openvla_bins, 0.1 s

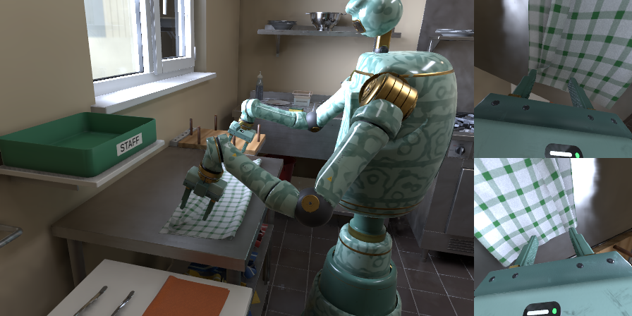R -13 -33 1522, -37 85 39, -90 -43 9, 61. L -124 153 996, -37 84 40, 90 43 -9, 63. Base. Camera 1413, 3 -94 -34

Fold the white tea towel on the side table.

135 130 127 128 128 128 142 137 130 127 128 128 127 139 128 128 128
